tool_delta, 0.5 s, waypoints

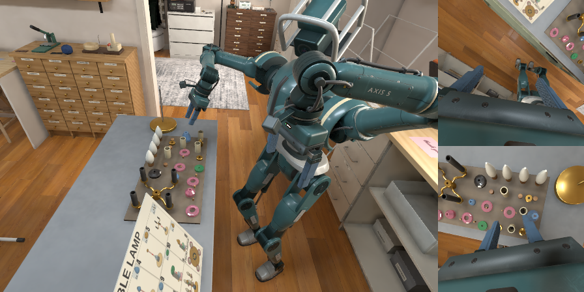R -96 577 916, -38 91 -14, -36 0 93, 47. L 170 362 406, 0 100 0, -40 0 92, 110. Base. Camera 763, 3 62 79, 100 -5 0

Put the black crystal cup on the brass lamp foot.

R588429596497527505508 L500500500 B500500500
